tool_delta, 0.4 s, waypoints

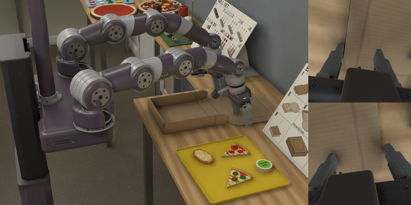R 340 937 1566, 24 97 4, 31 -4 -95, 93. L 280 921 1756, 23 97 -11, 30 -18 -94, 59. Base. Camera 1896, 0 49 87, 100 1 0

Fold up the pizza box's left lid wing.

R497499507498500500501 L503521487482500496489 B500500500
